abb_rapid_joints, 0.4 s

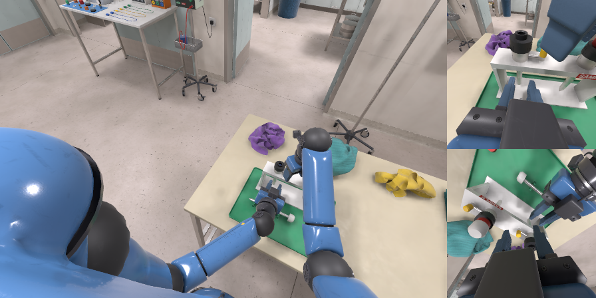R joints -24 32 83 0 -107 158, 595 13 207, 14 6 -99, -71 70 -6, 48. L joints -30 -2 91 -51 -40 52, 578 62 109, 91 6 -42, 2 -99 -11, 28. Torso joints 795. Base. Camera 98 36 867, 56 30 -77, 47 -88 0
T_ROB_R: MoveAbsJ [-23.9,32.5,83.2,0.0,-106.7,158.2], vmax, fine, tool0;
T_ROB_R: g_MoveTo 48.2;
T_ROB_L: MoveAbsJ [-29.5,-2.3,91.2,-51.3,-40.0,52.1], vmax, fine, tool0;
T_ROB_L: g_MoveTo 28.3;
Set_torso [795.3];
Set_base [0.0,0.0,0.0];

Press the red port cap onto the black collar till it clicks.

T_ROB_R: MoveAbsJ [-17.7,17.4,100.7,-0.2,-104.6,138.8], vmax, fine, tool0;
T_ROB_L: MoveAbsJ [-26.5,-4.1,99.3,-28.4,-44.9,17.4], vmax, fine, tool0;
Set_base [0.1,0.1,0.0];
